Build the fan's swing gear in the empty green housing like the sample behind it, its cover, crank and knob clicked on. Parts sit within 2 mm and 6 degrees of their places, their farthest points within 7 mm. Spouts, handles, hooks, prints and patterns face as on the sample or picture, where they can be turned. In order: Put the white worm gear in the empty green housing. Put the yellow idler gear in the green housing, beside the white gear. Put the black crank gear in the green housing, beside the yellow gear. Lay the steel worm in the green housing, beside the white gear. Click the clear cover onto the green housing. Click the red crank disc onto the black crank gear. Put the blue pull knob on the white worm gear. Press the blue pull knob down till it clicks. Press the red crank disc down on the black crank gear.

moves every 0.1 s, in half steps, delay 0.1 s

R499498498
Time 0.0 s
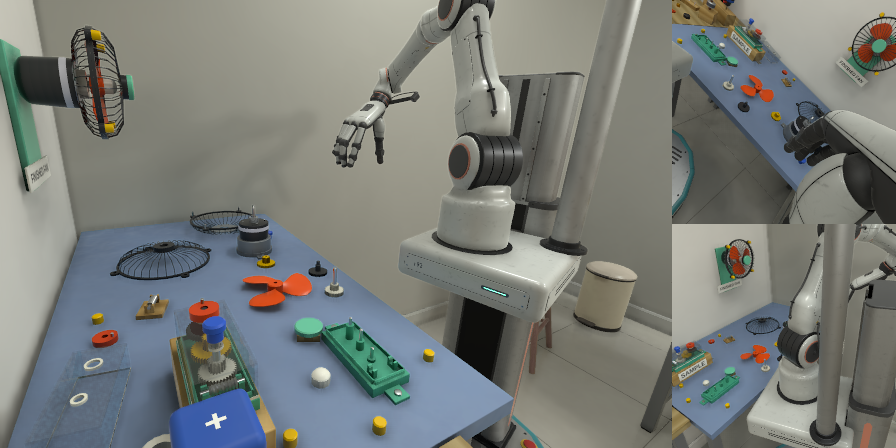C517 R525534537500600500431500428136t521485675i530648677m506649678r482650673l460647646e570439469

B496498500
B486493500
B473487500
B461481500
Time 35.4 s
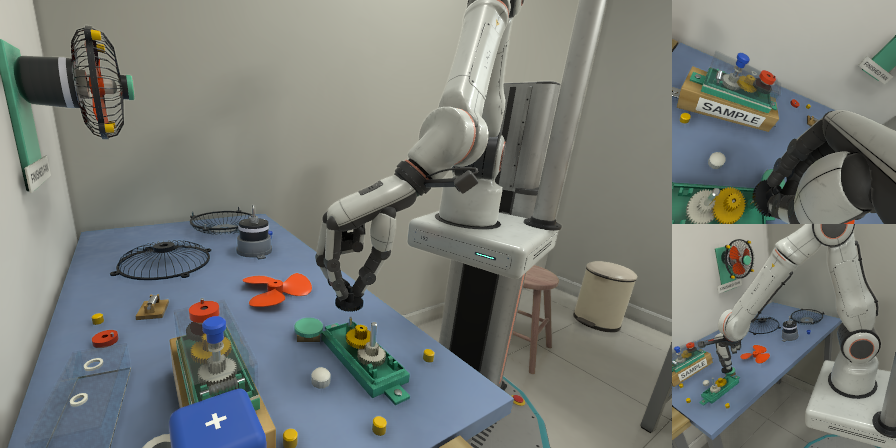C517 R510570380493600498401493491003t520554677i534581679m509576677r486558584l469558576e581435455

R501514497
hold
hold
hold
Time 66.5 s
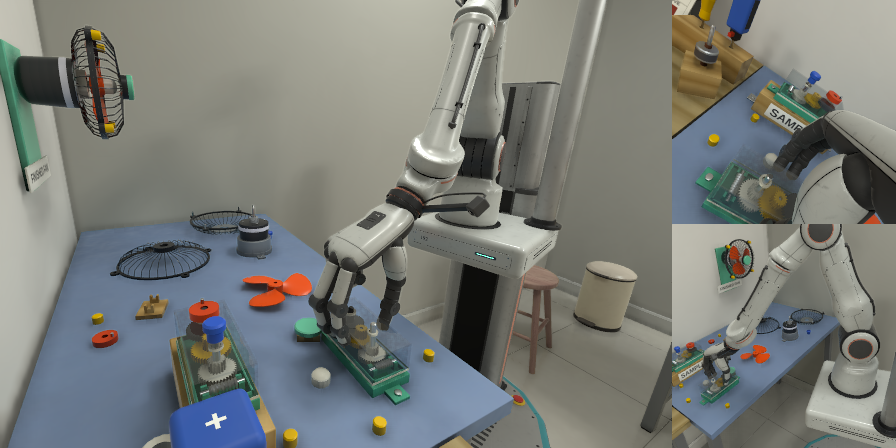C517 R515580369499600492414495450061t521525676i535607678m509607677r485561580l469560572e576437451

R501500504497502499500
R502500506
R500502504
R499508503
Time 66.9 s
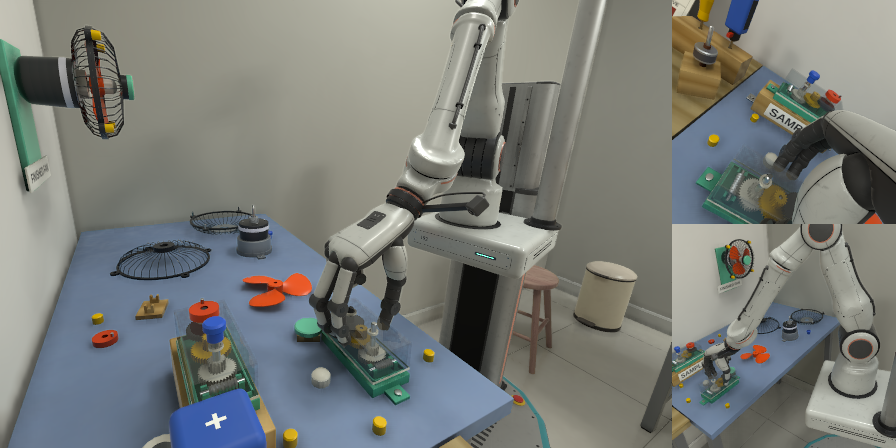C517 R515580369499600491413495451061t521525676i535607678m509608677r485561580l469560572e576437451

R500508500
R501510502
hold
hold
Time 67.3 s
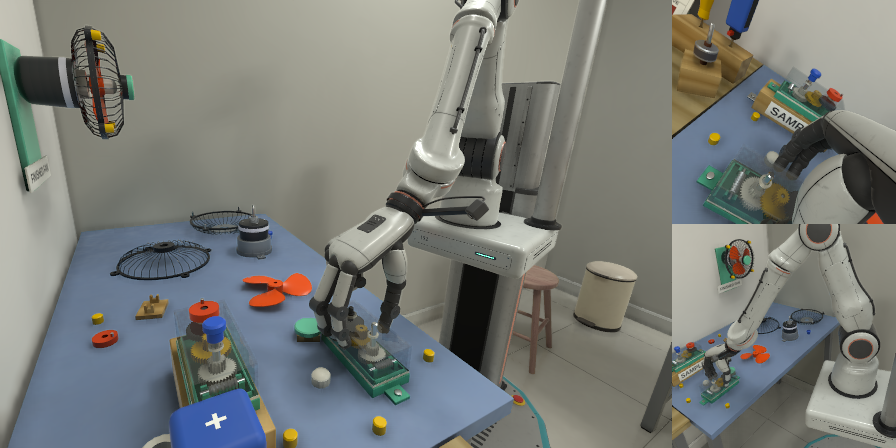C517 R515581369499600491413495451061t521524676i535607678m509607677r485561580l469560572e575437450

R501508502
hold
hold
R499504503t503530494i498486497m499486497
R499500503t504537492i497483497m499483496
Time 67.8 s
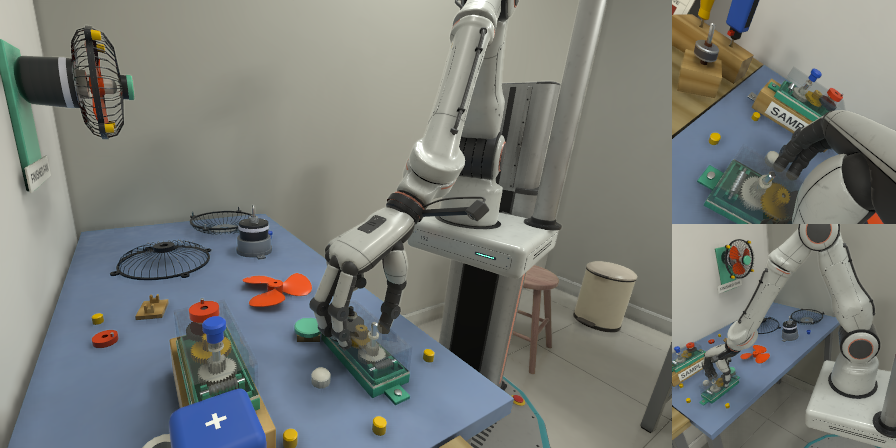C517 R516581369499600491413494451061t521524676i535606678m509607677r485561580l469560572e575438450

R499498503t502518498i499492499m500492499
Rt500499500i500501500m500501500
R500498504t500499500i501501500
Rt500498500i500502500m500502500
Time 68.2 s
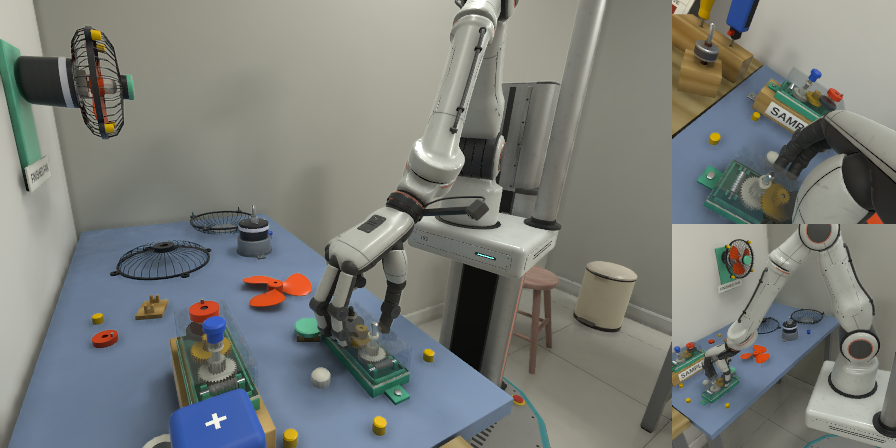C517 R515581369499600491413495451063t521523677i534607678m510608677r485561580l469560572e575437450

R499498503t500498500i500502500m500502500
Rt500497500i500503500m500503500
Rt500497500i500505500m500505500r500500504l500500503
Rt500498500i499504500m500503500r500499506l501497507
Rr501495507l502495506
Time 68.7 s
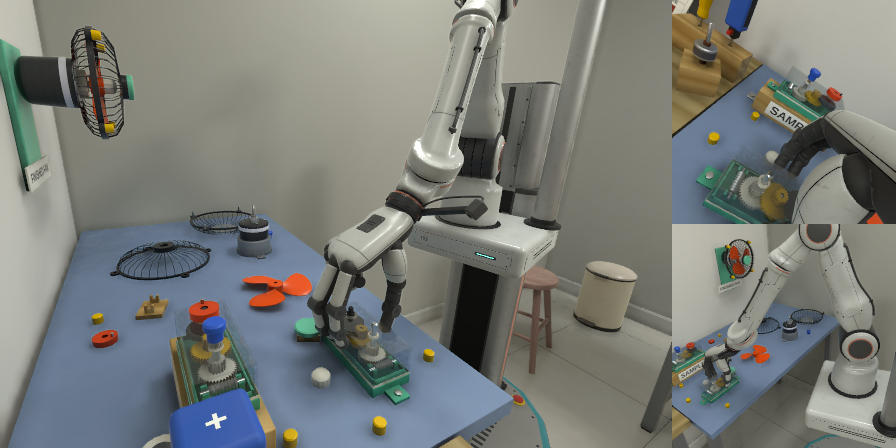C517 R515581369499600491413495451071t521519677i535611678m510612677r485561581l468560573e575437450

Rm499500501r500497507l501498506
R501498502r500501505l500501504
Rr500501505l500501504
R501498502
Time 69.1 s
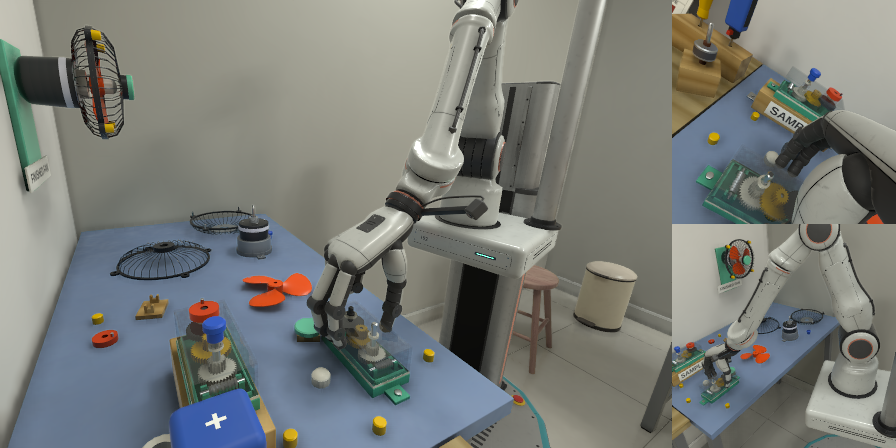C517 R515581369499600491413495451073t521519677i534613678m509614678r486559590l469557582e575437450

hold
R501486502r500499501l501499501
R501470502r500499501
R501458502
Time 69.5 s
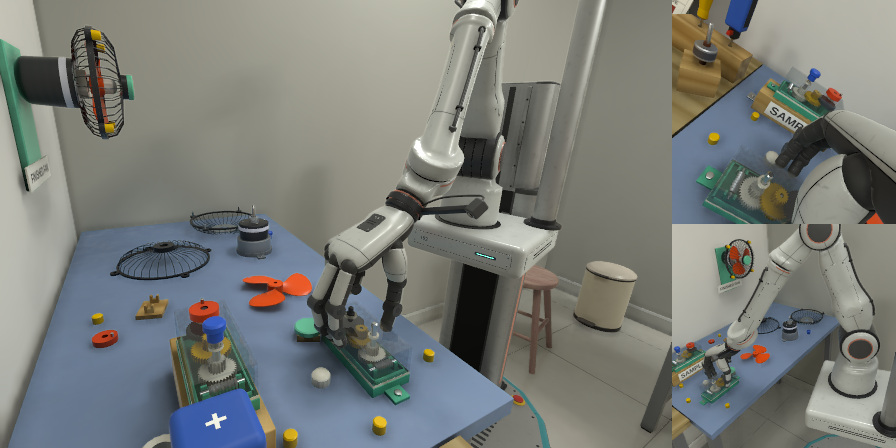C517 R515580369499600491413495451073t521519677i534613678m509613678r486558593l469556584e576437451

R501452502
R501458502
R501474502
R501486502
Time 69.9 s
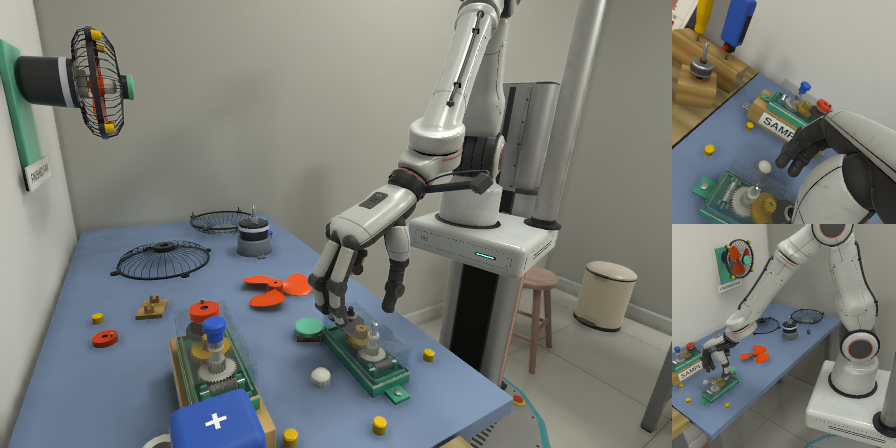C517 R515571369499600490413494451073t521519677i534613678m509613678r486557594l470555584e580434457

hold
hold
hold
hold
R499498503i500501500
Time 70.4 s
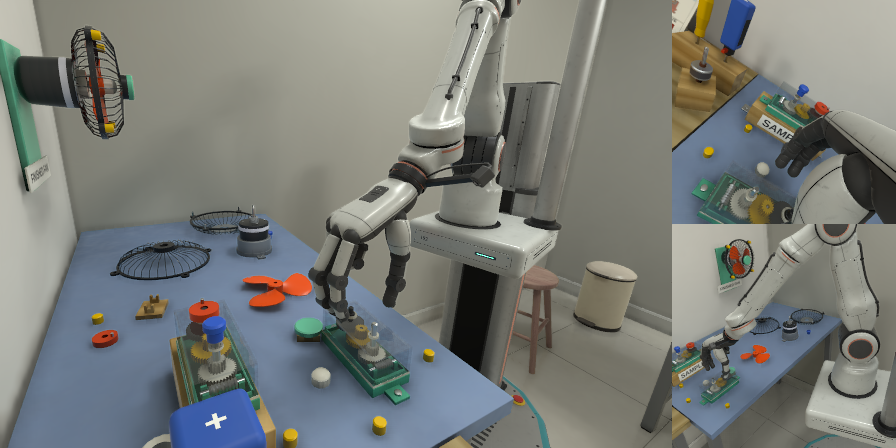C517 R515569369499600491413495451073t521519677i534613678m509613678r486557594l470555584e580434458

Rt500496501i498507502m500492497
Rt500485502i495517502m498473482
Rt501476500i493527499m499457457
Rt501475498i492525497m501461440
Rt500481497i492516497m502479452
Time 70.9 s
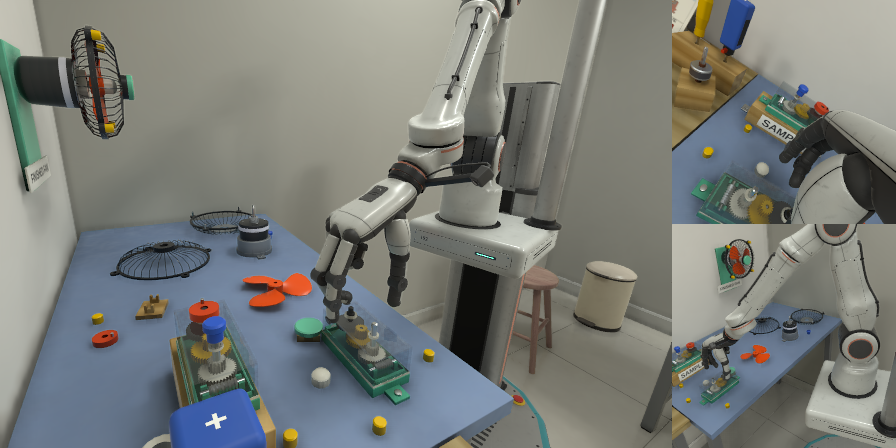C517 R515569369499600491413495451086t521499678i528638679m507574644r486557594l470555584e580434459

hold
Rm500499491
hold
Ri500501500
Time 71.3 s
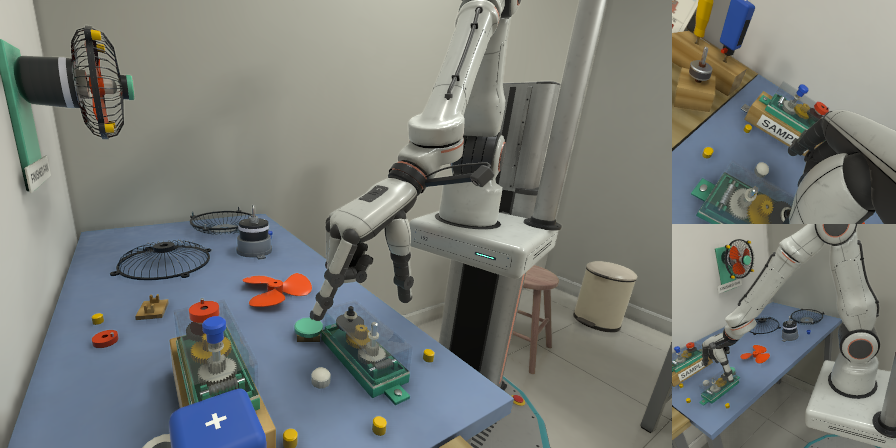C517 R515569369499600491413495451098t521484675i521647677m508562607r486557594l470555584e580434459

hold
hold
R488500509t500509501i500497501
R473502515500496500500t500514502i500491502
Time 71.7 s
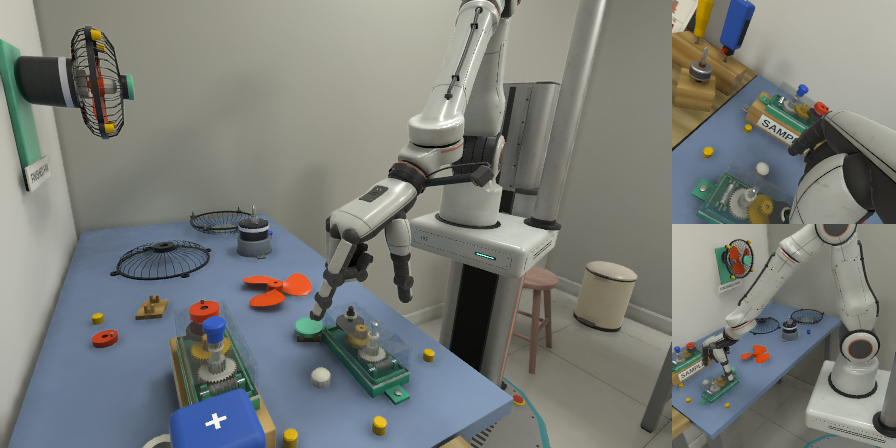C517 R515569369499600491413495451099t521485675i521648676m509562606r486557594l470555584e580434459

R454502524500494500500t500515501i500486502
R439502530500492500500t500512500i500486500
R422504537500490500500t500510500i500490500
R412506538503490501500t500511500i500490500
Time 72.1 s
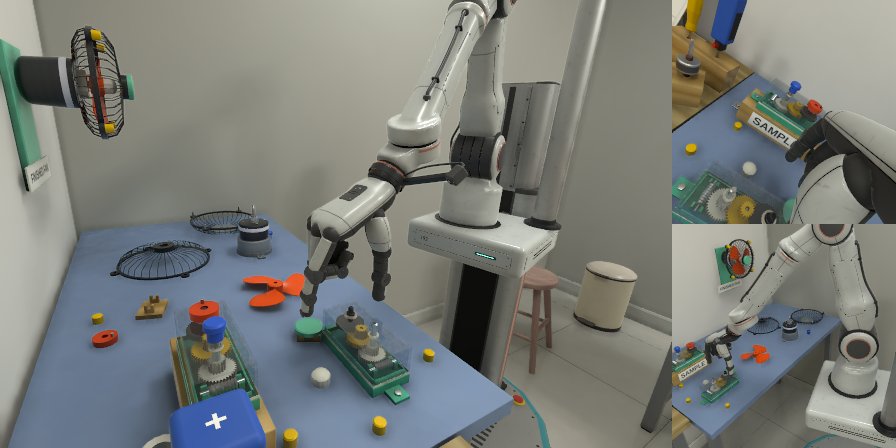C517 R506570374500600491415495447074t521502677i521633678m509562606r486557594l470555584e577435459

R412504538503490501500t500512500i500488500
R414502533501490502500t500510500i500490500
R409500531501490502500t500508499i500490498
R403500527501490504500t500508493i500489489
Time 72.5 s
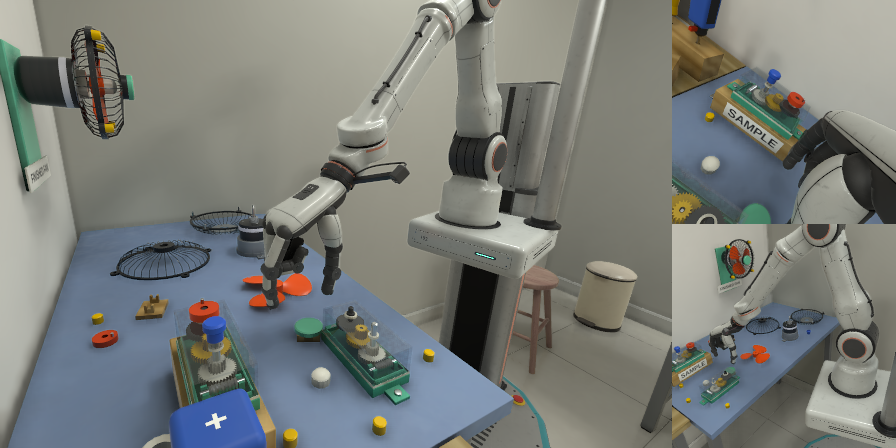C517 R487572381501600492420496440053t521516677i521619678m509562606r486557594l470555584e567437457

R399500522501488504500t500509486i501488483
R395502517503488503500t500507487i502489482
R392502509501488504500t500502493i501497491
R392502503501488502500t502506491i501498496
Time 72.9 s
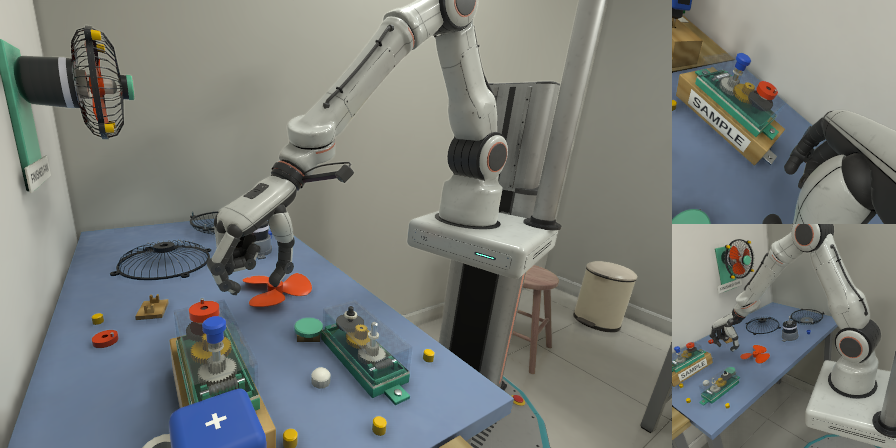C517 R463574387500600495427497432032t522528663i523601658m509562606r486557594l470555584e550445455

R393502494501488502500t502507494i501497499
R392502488500488504500t501504495i500498499
R397504482500488504500
R396504476500488504500t501500498
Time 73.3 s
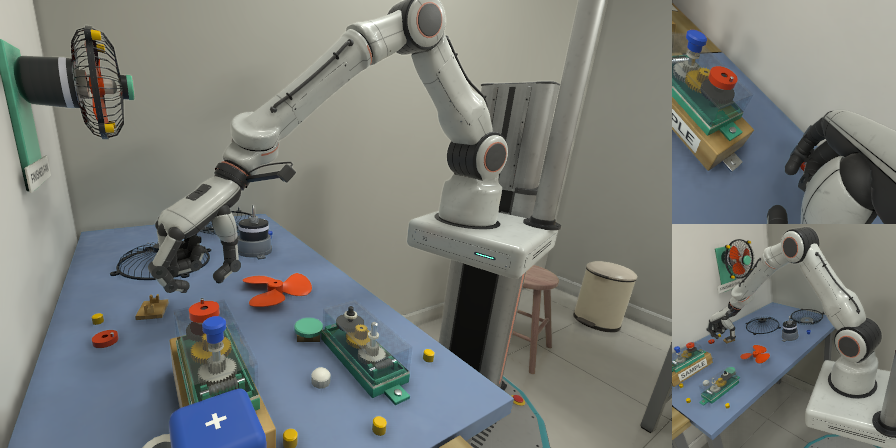C517 R439576386501600496434498425025t523534656i523599657m509562606r486557594l470555584e534458452

R401504472500490504500t500500499i500501500
R404504468498490505500
R417504468498490505500
R426504469498490505500
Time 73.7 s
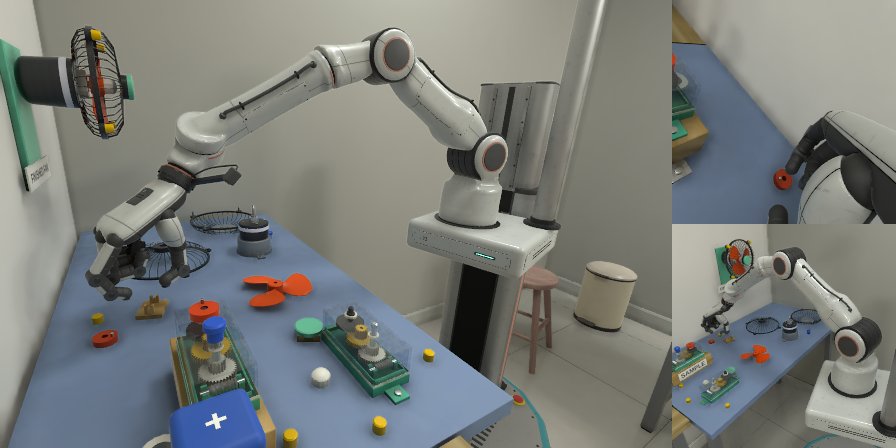C517 R420578382500600498440498420026t523533655i523600657m509562606r486557594l470555584e523472450

R441504474498492505500
R453506479
R473512485497496503500
R488516490
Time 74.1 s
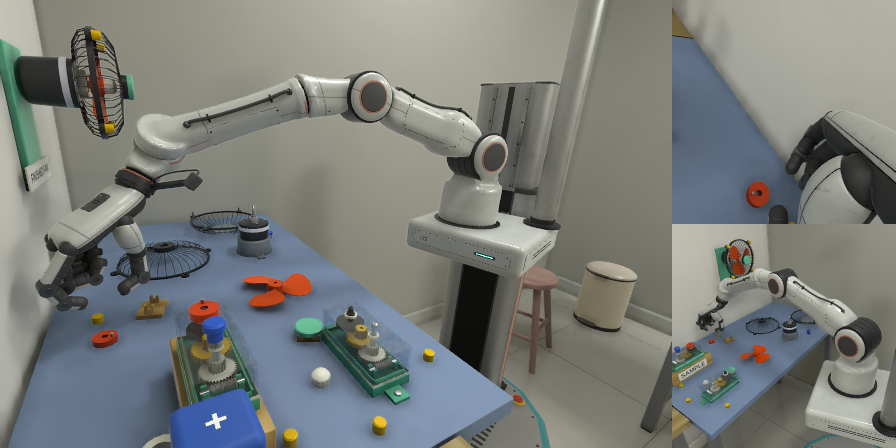C517 R406580377499600498445498417026t523533655i523600657m509562606r486557594l470555584e514492447

R496512495
hold
R502498499
hold
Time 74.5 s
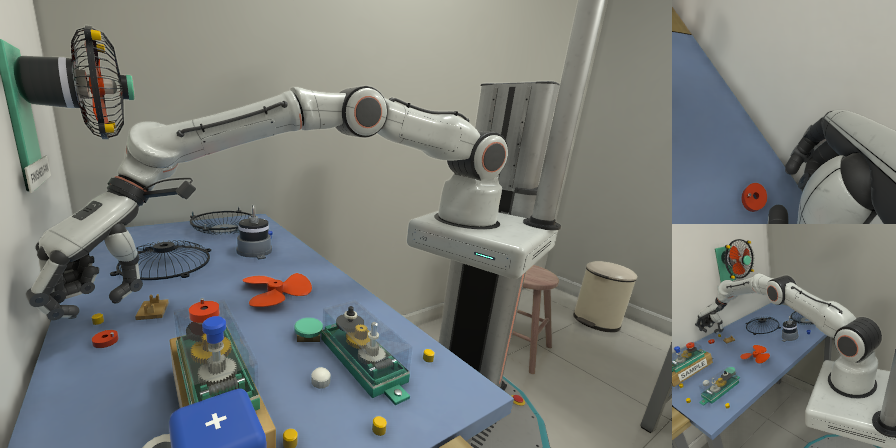C517 R404583376499600497446497416026t523533655i523600657m509562606r486557594l470555584e513497447

hold
R506510498
R510526494
R512540493
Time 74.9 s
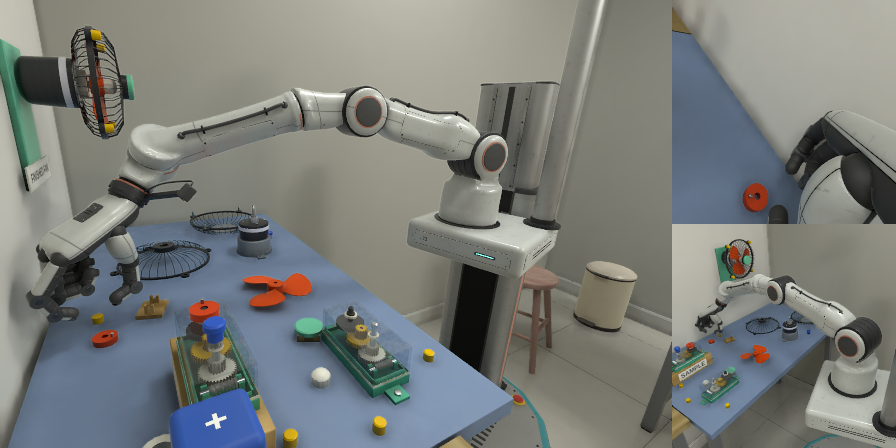C517 R405586375499600497446497416026t523533655i523600657m509562606r486557594l470555584e513498446

R512546493
R511544496
R506532498t500503500i500499500
R504518499t501507500i501495500
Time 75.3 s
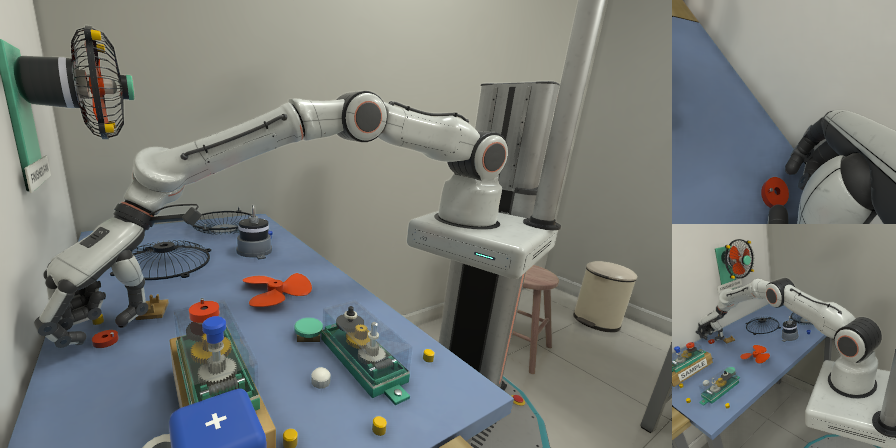C517 R407594374499600497446497416026t523534655i523600657m509562606r486557594l470555584e513500445

R502510499
Ri501495500
Ri500495500
Rt500498500i500499500
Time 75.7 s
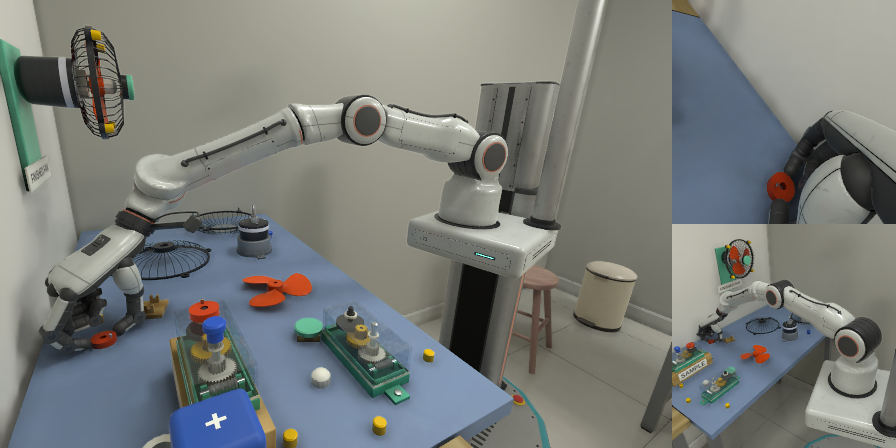C517 R407597374498600497446497416016t524540655i524594657m509561606r486557594l470555584e512502445

Rt500498499i500498499m500500499r500500499
R503498501t500502498i501497498m500500496r500501496l500501497
Rt500504498i501495497m500499495r500500496l501501496
Ri500496498m500500495r500500496
Rt500505499i500494499m500500495r500500496l501501497
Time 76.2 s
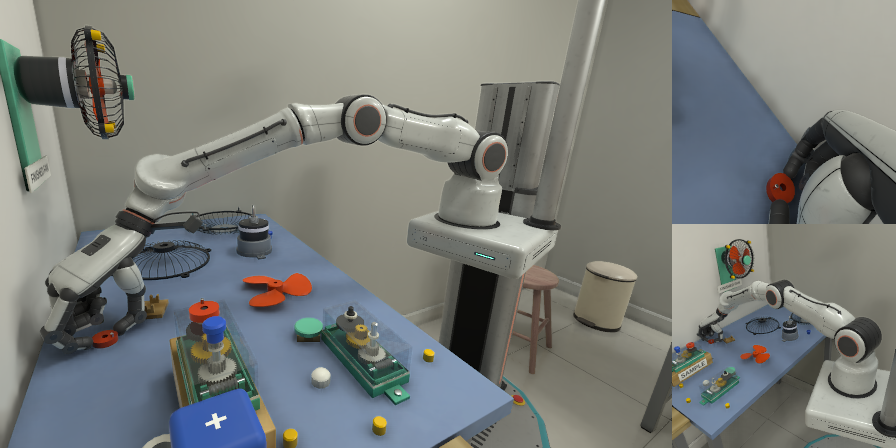C517 R407597374498600497446497416016t524539654i525592655m509561602r486558590l470556582e512502445

Rm500500496r500500496l501501497
R504496499t501506499m500500496r500501496l500501497
Rm500500496r500501496l500501497
R504498500t501507498i501494498m501500496r499501496l500501497
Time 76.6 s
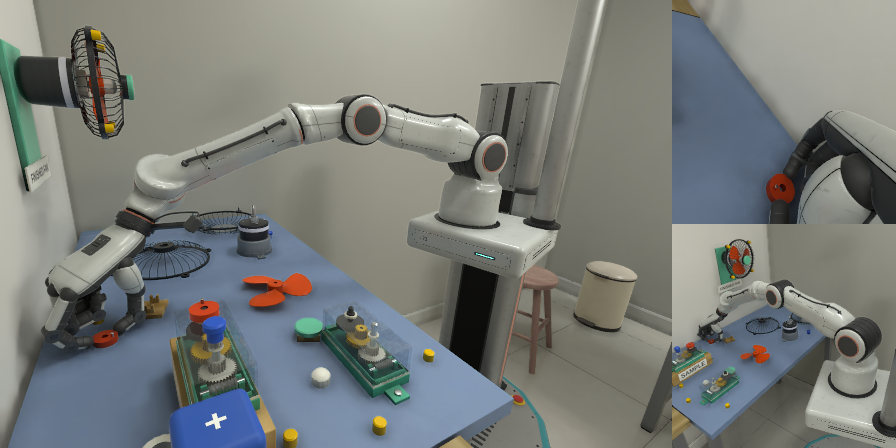C517 R407597374498600497446497416015t524539654i524591656m509561596r486558586l470557578e512501445

Rm501500496r499501496l500501497
hold
R503494501m500502498r500502498l500501498
R504486500500498500500
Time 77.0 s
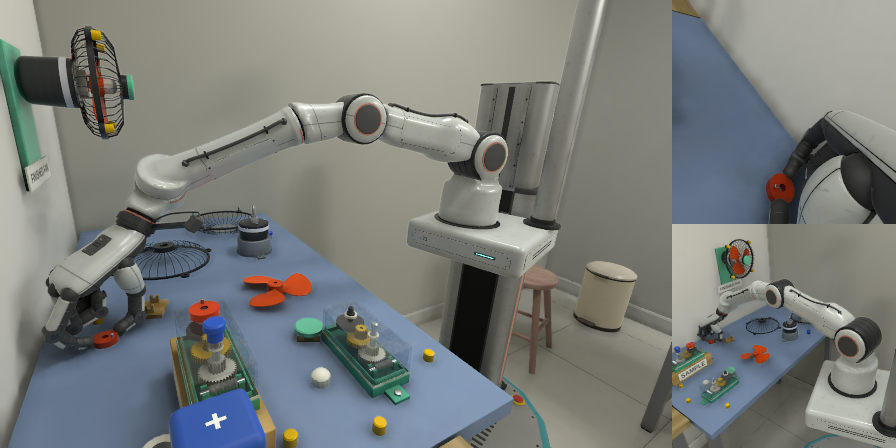C517 R407597374498600497446497416015t524540654i524591656m510561591r486559581l469559574e513501445

R508478503500494500500m500502498r500502498
R518470508500488500500
R528466513500482500500
R543464518500474500500
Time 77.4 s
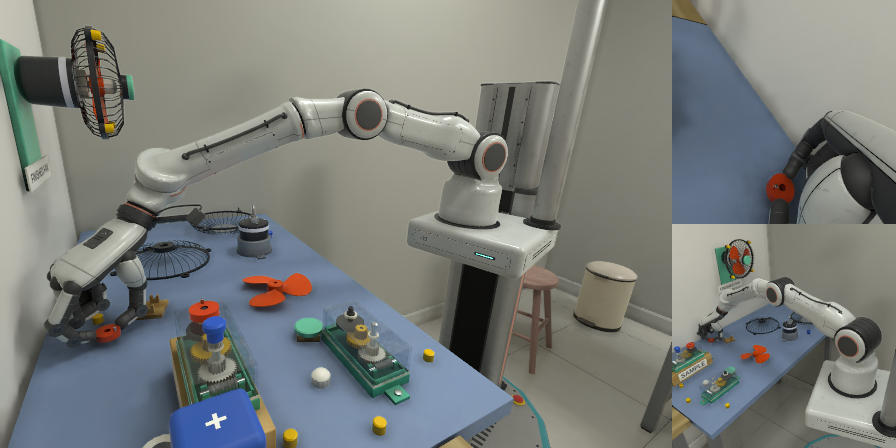C517 R409593374498600497450497413016t524540654i524591656m510564589r486561580l469560572e513498446

R554468522500470500500
R559466525500466500500
R559464525501464497500
R561464524501462497500
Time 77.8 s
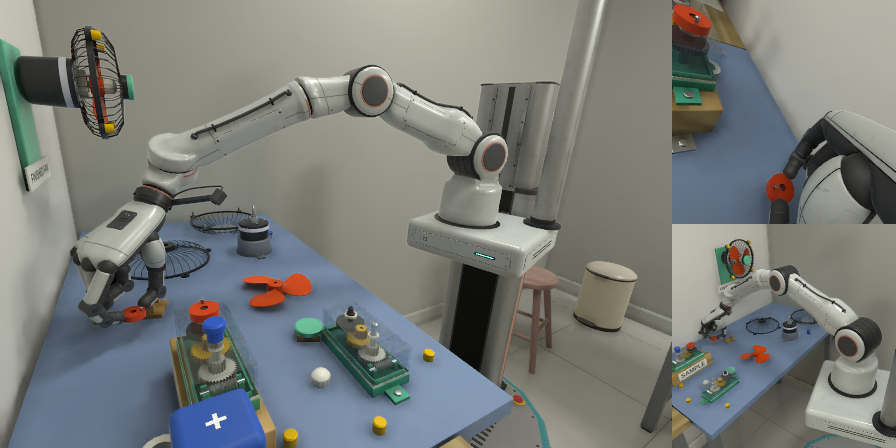C517 R419586378497600496470496405016t524540654i524591656m510564589r486561579l469560572e516486449

R562466523501462497500
R564466522500464496500
R562468521500464496500
R561468519501464497500
